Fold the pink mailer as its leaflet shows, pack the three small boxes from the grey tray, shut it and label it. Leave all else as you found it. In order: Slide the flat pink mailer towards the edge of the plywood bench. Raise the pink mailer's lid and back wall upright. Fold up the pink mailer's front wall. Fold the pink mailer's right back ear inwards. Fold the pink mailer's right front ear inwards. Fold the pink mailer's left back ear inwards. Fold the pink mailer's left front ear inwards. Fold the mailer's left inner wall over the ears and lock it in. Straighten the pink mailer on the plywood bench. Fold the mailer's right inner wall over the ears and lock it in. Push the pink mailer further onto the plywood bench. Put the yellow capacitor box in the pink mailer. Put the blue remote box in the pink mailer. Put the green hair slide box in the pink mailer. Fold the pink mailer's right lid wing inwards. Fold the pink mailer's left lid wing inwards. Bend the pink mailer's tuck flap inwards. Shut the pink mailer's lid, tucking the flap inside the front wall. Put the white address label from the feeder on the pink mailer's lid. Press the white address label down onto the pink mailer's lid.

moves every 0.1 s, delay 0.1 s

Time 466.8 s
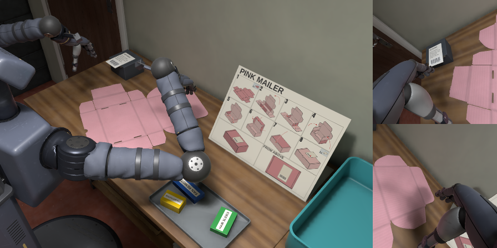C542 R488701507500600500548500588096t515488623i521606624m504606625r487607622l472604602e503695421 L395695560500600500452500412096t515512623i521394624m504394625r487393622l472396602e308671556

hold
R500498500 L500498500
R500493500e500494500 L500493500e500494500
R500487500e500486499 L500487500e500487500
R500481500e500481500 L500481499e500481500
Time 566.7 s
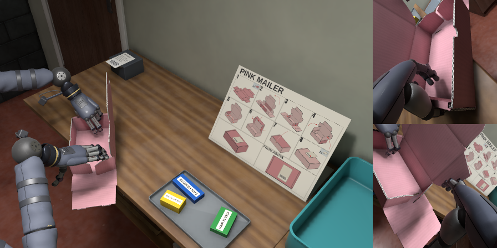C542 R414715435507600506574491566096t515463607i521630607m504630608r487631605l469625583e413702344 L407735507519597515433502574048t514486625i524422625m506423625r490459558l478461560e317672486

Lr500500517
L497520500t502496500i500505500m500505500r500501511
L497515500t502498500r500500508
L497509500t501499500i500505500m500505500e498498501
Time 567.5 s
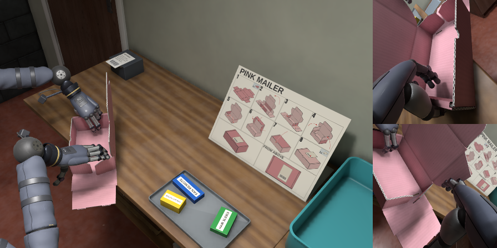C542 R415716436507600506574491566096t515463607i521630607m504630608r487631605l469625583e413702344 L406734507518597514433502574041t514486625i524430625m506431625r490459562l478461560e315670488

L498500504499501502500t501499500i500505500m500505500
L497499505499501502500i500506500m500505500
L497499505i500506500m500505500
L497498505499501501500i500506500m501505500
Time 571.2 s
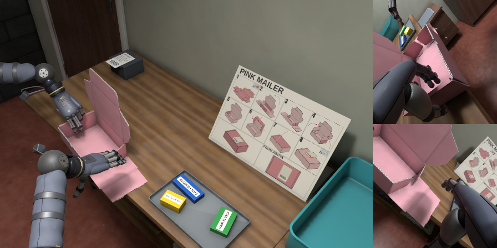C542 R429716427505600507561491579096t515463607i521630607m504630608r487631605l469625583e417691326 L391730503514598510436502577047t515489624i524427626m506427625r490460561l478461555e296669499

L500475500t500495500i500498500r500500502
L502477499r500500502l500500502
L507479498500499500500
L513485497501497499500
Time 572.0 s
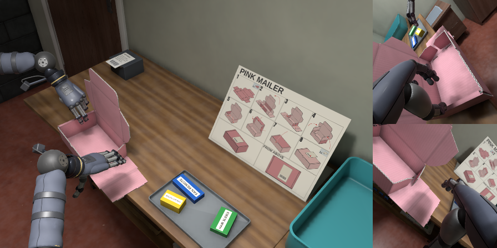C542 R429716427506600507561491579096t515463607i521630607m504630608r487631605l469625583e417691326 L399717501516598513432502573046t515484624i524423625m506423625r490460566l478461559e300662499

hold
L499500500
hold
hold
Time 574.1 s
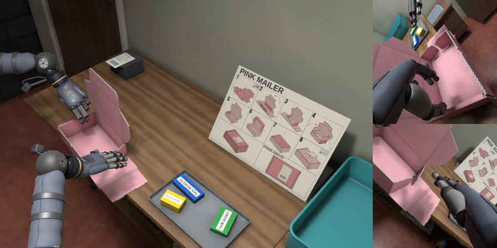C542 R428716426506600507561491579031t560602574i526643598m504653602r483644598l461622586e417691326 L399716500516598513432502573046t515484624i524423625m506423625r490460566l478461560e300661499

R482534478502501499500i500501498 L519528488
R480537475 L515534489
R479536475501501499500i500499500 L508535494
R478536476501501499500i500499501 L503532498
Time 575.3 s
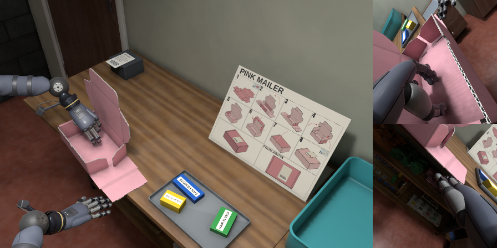C542 R413754411509599511563486577029t556604574i526643597m504653602r483645597l460622586e400698308 L407738495517598513432502573046t515485624i523425625m506423625r490460566l478461560e311674490

R509501510 Li501496501
R505500505m500500501
hold
Li501495501
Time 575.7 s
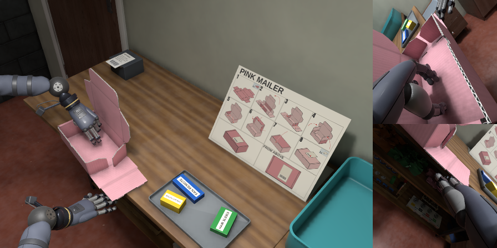C542 R417756416509599510563486577029t556604574i526643597m504653602r483645597l460622586e401701312 L407738495517598513431502573045t515484625i524424625m506423625r490460566l478461560e311674490

hold
Rm500501499
hold
R502502502m500501498 Li501494501
hold
Lt500499499
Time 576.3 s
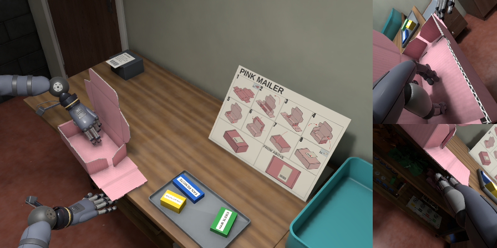C542 R417756416509599511563486576030t556604574i526643597m504654601r483645597l460622586e401701312 L407738495517598513431502573045t515484625i524424625m506423625r490460566l478461560e311674490

Rm500501498
Li501493501
R502499501
R502487500500499500500
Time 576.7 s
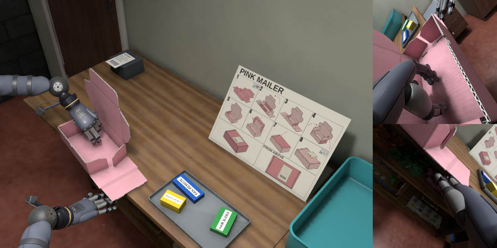C542 R417756416509599511563486576028t556604574i526643597m504651605r483645597l460623586e401701312 L407738495517598512432503573045t515483624i524424625m506423625r490460566l478461560e311674490

R503474499500497501500r500500501
R504469498498494502500 Li501492501
R505468499497491502500r499500500 Lt500500501
R506468500497488502500r500500499
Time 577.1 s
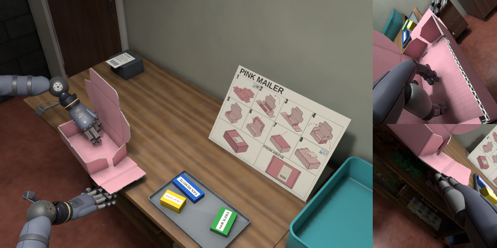C542 R418749415508599510561487579027t556604574i527642598m504651605r482645597l460623586e405695310 L407738495518598512432503573044t515483624i524424625m506423625r490460566l478461560e311674490

R507469501496486503500i500503497r500500499 Li501492501
R507471503496483503500
R506473505497482502500i503505495 Lt500501500i501491500
R505476507498482501500i505505494
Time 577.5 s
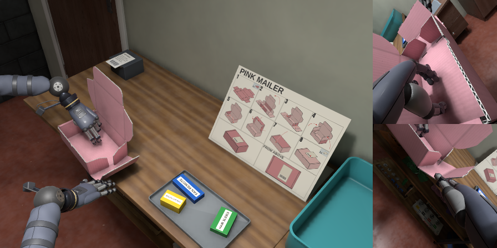C542 R420734414502600504542496591026t556604574i523639602m504651605r482645597l460623586e414682310 L407738495517598512432503573044t515483625i523424626m506423625r490460566l478461560e311674490

R505480509498481501500i505505494
R505484511499481501500i506506493 Lt500502500
R505487513499481501500i506506493
R504489515499481500500
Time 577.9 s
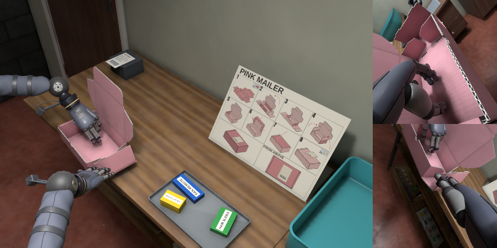C542 R422725417501600501516499599028t556604574i525643597m504651605r482645597l460623586e418676313 L407738495517598513431502573045t515483624i523422625m506423625r490460566l478461560e311674490

R502490518499481500500i503503496
R499492523499481500500i498499502m502503496 Lt500502500i502493501
R497494525500482500500i497498503 Lt500503500
R499497517500489500500m501503496 Li502494501
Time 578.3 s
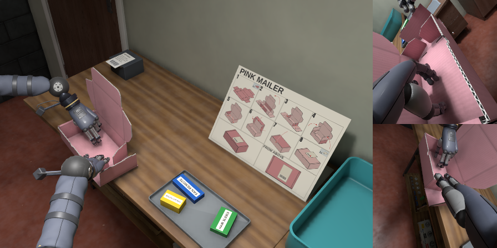C542 R422720425500600500488500599030t556604574i530648592m504650606r482645597l460623586e421680323 L407738495517598513431503573045t515483624i523422625m506423625r490460566l478461560e311674490

R503500505m500503496 Lt500503501
R512503492500497500500l499501498
R521506482500495500500
R525507479500494501500l500501498
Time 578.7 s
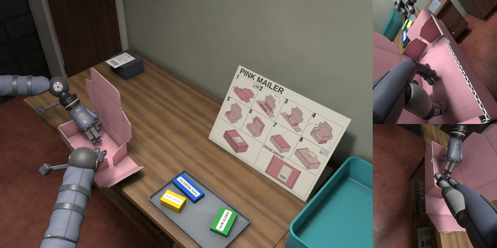C542 R424719427501600500476500597029t556604574i527646595m505650606r482645597l460623586e422681327 L407738495517598512431503573045t515483624i524422625m506423625r490460566l478461560e311674490

R526506479500494501500 Lt500504500i501495501
R525506479500495500500
R523505480499495500500
R515504488l499502497
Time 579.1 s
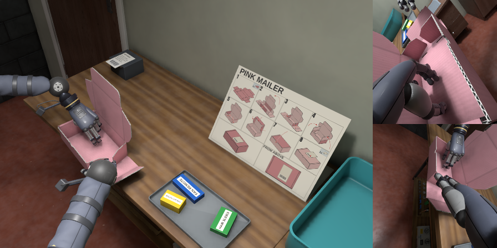C542 R434721418500600501468499595029t556604574i527646595m505650606r482645597l461622587e421678321 L407738495517598512431503573046t515484624i524423626m506423625r490460566l478461560e311674490

R506502497500499500500
hold
hold
Ri500498502m500504495l500501499
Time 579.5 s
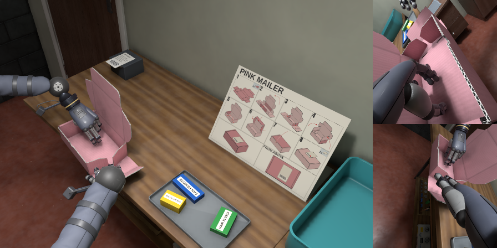C542 R438722414500600500465500594029t556604574i527646595m505650606r482645597l460621587e421677319 L407738495518598512432503573046t515484624i524423626m506423625r490460566l478461560e311674490

Rt510492505i499493508m500503497r500499502
Rt522468520i498484516m500490507r501479517l501491507
Rt515438538i497471523m501472517r504426519l506457518
Rt482415545i498470521m502463519r507401484l515425499
Rt441413532i499480512m501467512r507421454l516431470
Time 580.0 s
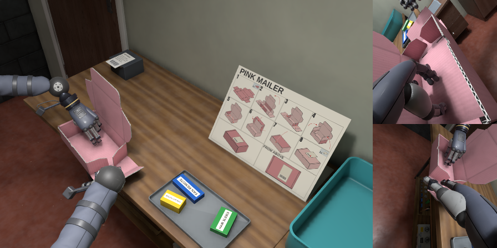C542 R437722414500600500465500594043t575577592i525630611m505640614r484618616l462608597e421677319 L407738495518598512431503573046t515484624i524423626m506423625r490460566l478461560e311674490

Rt444441514i499488506r504466453l507459460 Lt500502501i501494500
Rt465468499m500491501l505490472 Lt500501501
Rt487488497r500499493l504500489
R501500502500502500500r500501496l502500495 Li501494500
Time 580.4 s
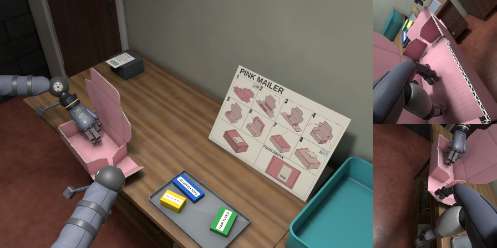C542 R437722414500600500465500594096t520493625i524607624m506607626r490539570l477539565e421677319 L407738495517598513431503573046t515484625i524422625m506423625r490460566l478461560e311674490

R498499506501511500500r500501497l502500497 Lt500502500
R495497510501521500500
R493496512502526500500l500500499 Li501495501
R492495513502527500500
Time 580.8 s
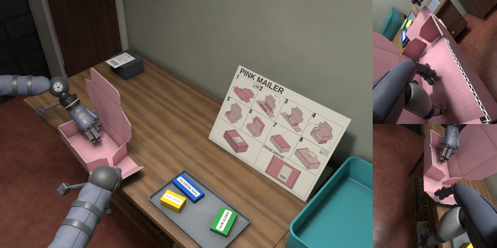C542 R436721416501600501481499598096t515487623i523606624m506606626r490540567l479539560e421676317 L407738495517598513431502573046t515484625i524422625m506423625r490460566l478461560e311674490

R492495513502526500500
R492495513503526500500 Li501495501
R492496512503527500500
R493496512502527500500 Lt501502500i501496501
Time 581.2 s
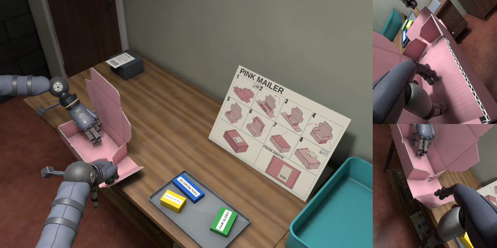C542 R432718421502600504520495598096t515487623i523606624m506606626r490540566l479539560e420676316 L407738495517598513431503573046t515484625i524422625m506423625r490460566l478461560e311674490

R493496513502527500500
R494495513502525499500 Lt501501500
R497497508502516499500 Li502495500
hold
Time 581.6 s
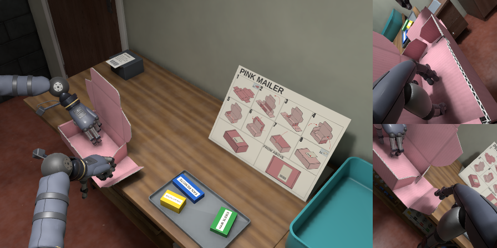C542 R429716426505600507556492582096t515487623i523606624m506606626r490540566l479539560e419684324 L407738495517598512432503573047t515485624i524423626m506423625r490460566l478461560e311674490

hold
hold
hold
R501501502t517509502i501506497m500503499r500500501 Li501496501
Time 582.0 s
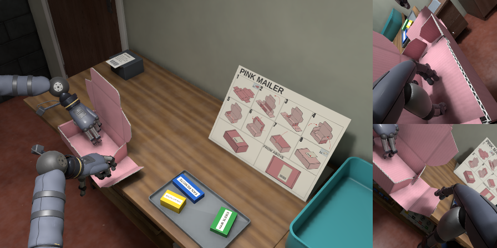C542 R428716427506600507560491579096t515487623i523606624m506606626r490540566l479539560e419686325 L407738495517598513431503573047t515484624i524422625m506423625r490460566l478461560e311674490

Rt548539497i501517492m500512497r500498514l500500504
Rt560570480i503530481m499533489r496524546l497508530
Rt539589460i502527480m498535486r493575548l487542544
Rt499581455i502517485m498530482r492604514l478576525 Li501496501
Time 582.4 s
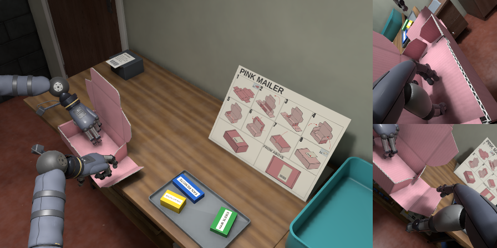C542 R428716427506600507560491579087t561520621i525623616m506621623r490539585l480539568e419686325 L407738495517598512431503573047t515484624i524422625m506423625r490460566l478461560e311674490

Rt481551470i501508492m499516486r496582486l482575497 Lt501500500
Rt481523487i500506494m500509491l493545482 Li501497500
Rt489508497i500505495r500510491l501511491
R500504499t493504499i500501498r500503497l502504496
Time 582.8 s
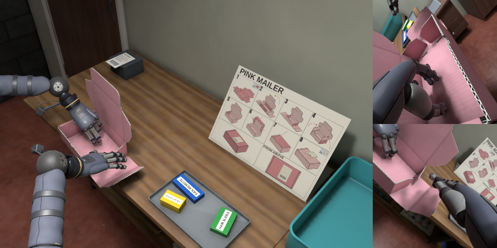C542 R428716427506600507560491579030t562600576i526639603m504651604r482642601l458619590e419686325 L407738495518598512432503573047t515484624i524423626m506423625r490460566l478461560e311674490

R493517491500501500500i500500499l501503497
R485530482t498502498i500502497e492497476
R481537477501501499500t501500499 Lt500499500i500497501
R480538476502501499500l500500499
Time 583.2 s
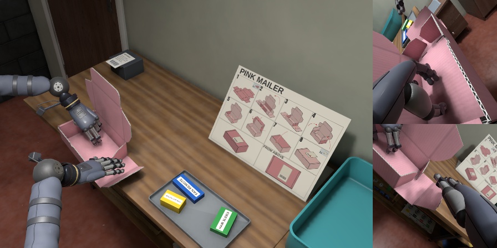C542 R425722423506600507561490579028t556604575i526641600m504653602r482645598l460623586e417685320 L407738495517598513431503573047t515484624i524422625m506423625r490460566l478461560e311674490

R480538477501501499500t499500500 Li500498501
R481537478501501499500t499500500i500501499
R483538480
R486538484501501500500 Lt501499501
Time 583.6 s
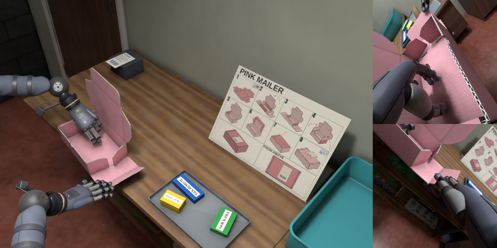C542 R416738412508599510562487577029t555604574i526643597m505653602r482645598l460622585e411685309 L407738495517598512432503573046t514484624i523422625m506423625r490460566l478461560e311674490

R495534497 Li501498501
R503529509
R509521516 Lt502499500
R511514516
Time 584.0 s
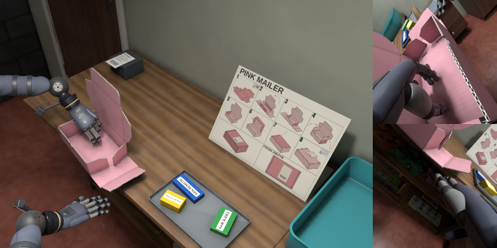C542 R413751409509599511563486577030t555604574i526644597m505653602r482645598l460622585e406691307 L407738495517598513431503573046t514484625i523423626m506423625r490460566l478461560e311674490

R511507515 Li501497500
R511500512
R508487506500499500500e509493504 Lt502498500
R505475501500498500500e513482498 Li501498500
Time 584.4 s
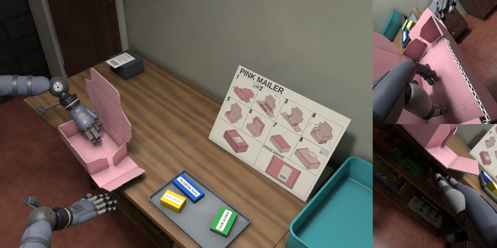C542 R417756416508599511563486577030t555604574i526644597m505653602r482645598l460622585e406696312 L407738495517598512432503573046t515484625i524422625m506423625r490460566l478461560e311674490

R504469499498495501500
R505468498497491502500
R506469499496487502500
R506470501496485503500 Li501499501
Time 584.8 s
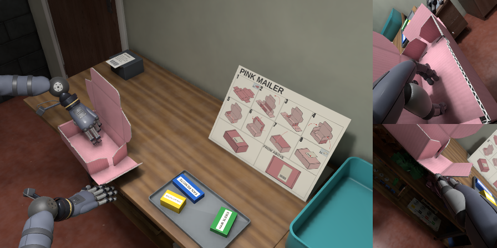C542 R419743415507599509556489582030t556604574i526643597m505653602r482645598l460622585e412686311 L407738495517598513431502573046t515484624i524422625m506423625r490460566l478461560e311674490

R506473503496484503500i501501499
R506475504496483502500i502501499
R506478506496482502500i503501498
R505481508497481502500
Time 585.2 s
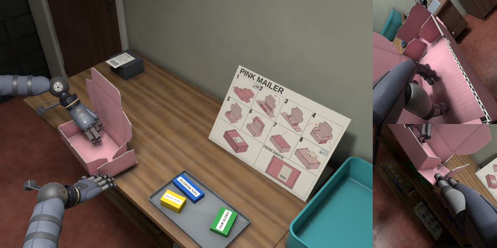C542 R421731415502600504536496593029t556604574i525643598m505653602r482645598l460622585e418675311 L407738495517598513432503573046t515484625i524423625m506423625r490460566l478461560e311674490

R505484511498481501500i503502497 Lt501498499
R505487513499482500500i503501499
R504489515499482500500
R502490517499481500500i502501499
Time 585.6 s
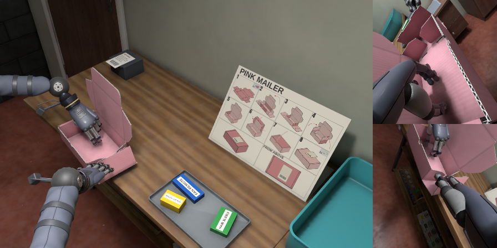C542 R423723419501600501509499600030t556604574i527643596m504653602r482645598l460622585e421673315 L407738495518598512432503573045t515483624i524423625m506423625r490460566l478461560e311674490

R499491522499481500500i499500500
R497494525500483501500 Lt501499501
R498497517500489500500
R502500505
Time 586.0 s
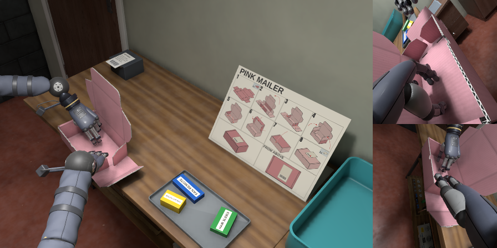C542 R422719428500600500481500598030t556604574i528644596m504653602r482645598l460622585e423678326 L407738495518598512431504573045t515483624i524423626m506423625r490460566l478461560e311674490

R512503492500497500500 Lt500500501
R521505483500495501500 Lt500501500
R525507479500494501500 Lt500502500
R526507479500494500500 Li500498500
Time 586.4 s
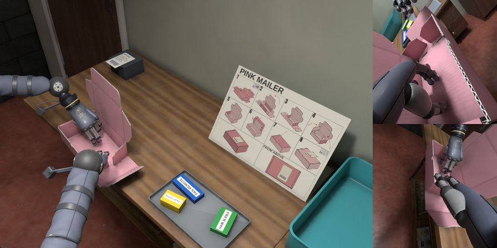C542 R426719425500600500474500597030t556604574i527643596m504653602r482645598l460622585e423677325 L407738495517598513431503573044t516482625i524423626m506423625r490460566l478461560e311674490

R526506479500494500500
R523505480499495500500 Lt500502500
R515503488499497500500 Li501498500
hold
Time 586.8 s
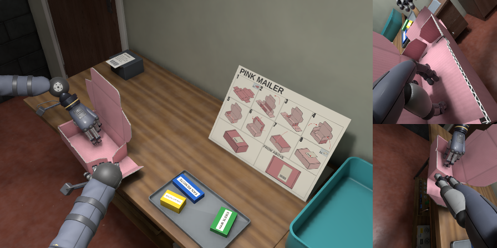C542 R437721416500600500466500594030t556604574i527643596m504653602r482645598l460622585e422674320 L407738495517598512431503573044t515482624i523423625m506423625r490460566l478461560e311674490

hold
Lt500502501
Lt500503501
Li501498501
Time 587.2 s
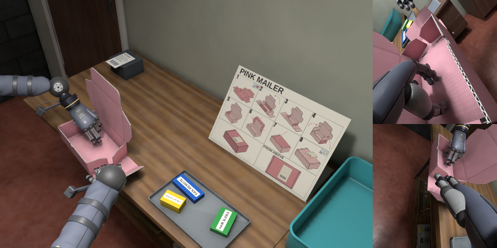C542 R438722415500600500465500594030t556604574i527643596m504653602r482645598l460622585e422674320 L407738495517598513431503573045t515483624i523423625m506423625r490460566l478461560e311674490

Rt503499501i499498502
Rt519481512i499490511m500494506r500491508l500499502
Rt521453530i498480519m501482515r502456523l502480515 Lt500504501
Rt500424544i498473521m502465520r505411506l511437514
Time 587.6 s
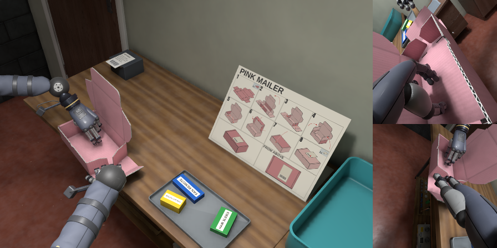C542 R438722414500600500465500594030t557603575i527642598m504653602r482645598l460622585e422674320 L407738495517598513431502573045t515483625i523423625m506423625r490460566l478461560e311674490

Rt457409540i498473517m502464517r507408463l518421484 Lt500504500
Rt445427522i499481510m501475509r506441451l514441462
Rt457456505i499490505m500486503l511477461 Li501497501
Rt481480497 Lt500504500
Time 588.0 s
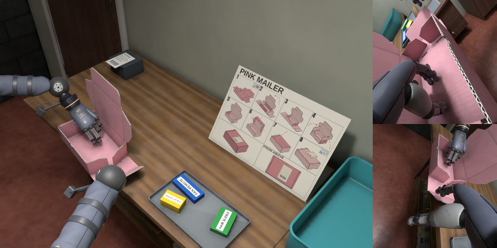C542 R438722414500600500465500594090t540507626i524610622m506613625r490541580l474541579e422674320 L407738495517598513431502573045t515483625i524424625m506423625r490460566l478461560e311674490

Rt489493498r500500494l502500494 Lt500504500
R499500503501506500500 Li502496500
R496498508501517500500r500501496
R494496511501524500500r500500498l500500499
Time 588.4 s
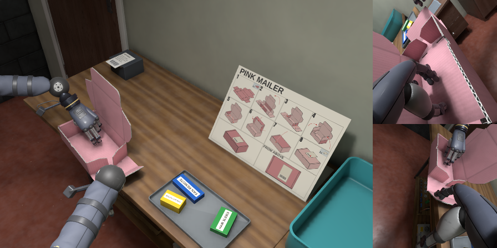C542 R438722415500600501468499595096t516488623i524604625m506607626r490540568l479539560e422673319 L407738495517598512432503573045t515484624i524424626m506423625r490460566l478461560e311674490

R492495512502526499500r500500499 Li501496501
R492495512503527499500 Lt500504501
R491495512503527500500 Li501496501
R491495513503527500500
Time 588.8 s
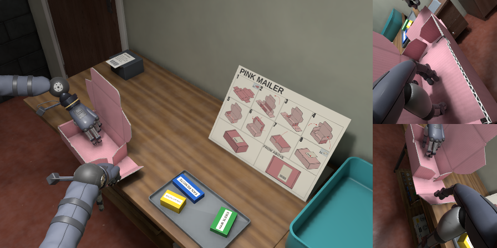C542 R434719419502600503505497600096t515488623i523604625m506607626r490540566l479539559e421671316 L407738495517598512431503573046t515484624i524423625m506423625r490460566l478461560e311674490

R492495513502527500500
R493495513502527500500
R493495513503527500500
R495497510502521500500e501514518
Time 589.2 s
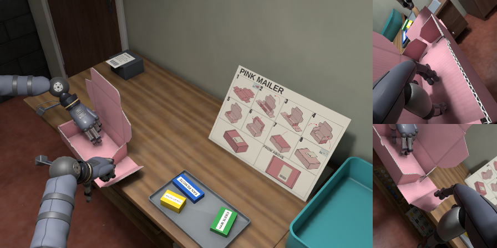C542 R430717424504600506544493589096t515488623i523604625m506607626r490540566l479539559e421677320 L407738495517598513431503573046t515484625i524423625m506423625r490460566l478461560e311674490

R498499505501510500500 Li501495500
hold
hold
Li501496501
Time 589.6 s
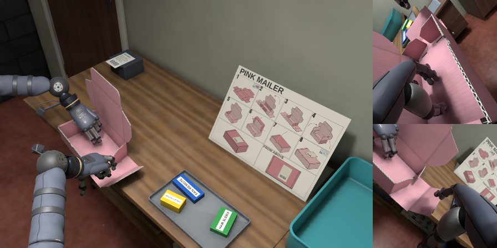C542 R428715427505600507560491579096t515488623i523604625m506607626r490540566l479539559e421680324 L407738495517598513431502573046t515484625i524423625m506423625r490460566l478461560e311674490

Rt505503501i500504499
Rt534524502i501514494m500508498r500500505l500500501
Rt557554489i502524487m499518495r499507532l500499513
Rt554580469i502529480m499533487r494547553l493521540
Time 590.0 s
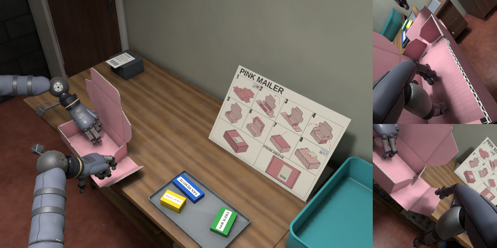C542 R428716427505600507560491579096t524493625i524609623m506608625r490540567l479539559e422680324 L407738495517598513431503573046t515484625i524423625m506423625r490460566l478461560e311674490

Rt516589453i502526478m498537480r494592535l483563538 Lt500503500
Rt487567461m499522487r494593503l480579514
Ri501508491m499511491r496557482l486562488
Rt489512492i501505494m500505494l495528483 Li501495501
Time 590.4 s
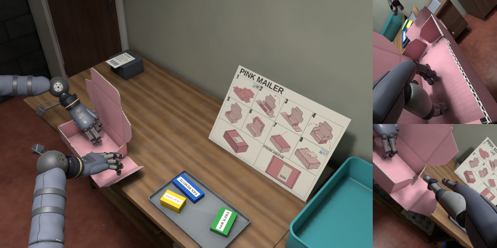C542 R428716427505600507560491579034t567596578i526640601m505648607r483631610l461605599e422680324 L407738495517598513431503573046t515484624i524423625m506423625r490460566l478461560e311674490

Rt492505498i501503496m500505495r499509491l500509492 Lt500503500
R496510496500501500500l501504496
R488525486500501499500
R483535479501501499500
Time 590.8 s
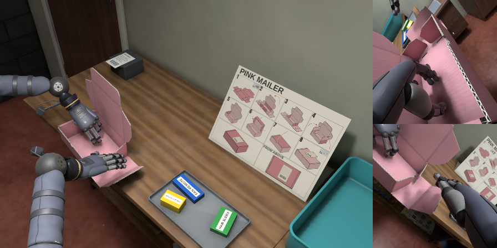C542 R427718425506600507561491579029t557604574i527641600m504654602r482644598l460622586e421680323 L407738495517598512432503573046t515484624i524423626m506423625r490460566l478461560e311674490

R481537477502501499500
R481537477 Li502495500
R481538477501501499500
R481538479
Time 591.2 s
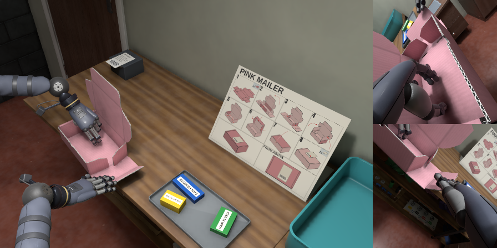C542 R418734415508599509562488578028t556604574i527641601m504653602r482644598l460623585e416680313 L407738495518598512431503573046t515484624i524423625m506423625r490460566l478461560e311674490

R483538481501501499500
R490536490
R499532504500501500500
R507525513
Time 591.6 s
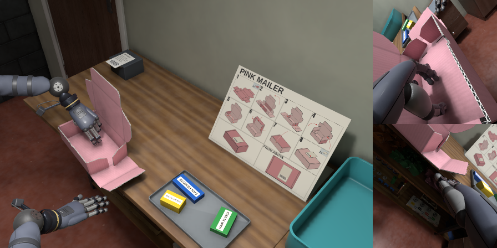C542 R412748408509599511562486577028t556604574i527641601m505654602r482644598l460623585e411684307 L407738495517598513431503573046t515484624i524422625m506423625r490460566l478461560e311674490

R510517516i500503496e500515514 Li501495501
R511510515
R512504514
R509494509500499500500
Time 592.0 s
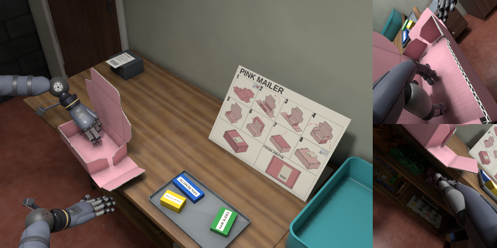C542 R416756414509599511563486577028t556604574i527641601m505654602r482644598l460623585e410691312 L407738495517598512431503573046t515484624i524423625m506423625r490460566l478461560e311674490

R506480503500498500500
R504471499499496501500
R504468499497493502500
R505468500496490502500
